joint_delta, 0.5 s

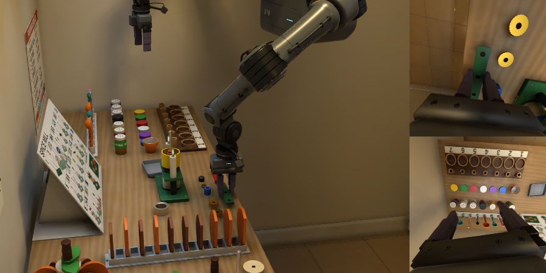R joints -13 120 -13 110 -54 18 117, 361 -534 345, 0 0 -100, 0 100 0, 94. L joints 69 20 -126 97 -49 -25 61, 316 111 23, 0 0 -100, 97 -24 0, 25. Torso joints 679. Base. Camera 1014 1463 868, -38 -83 -40, -91 41 1

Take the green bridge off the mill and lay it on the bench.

R501500499500500501500500 L491495495484511501491517 T499 B500500500
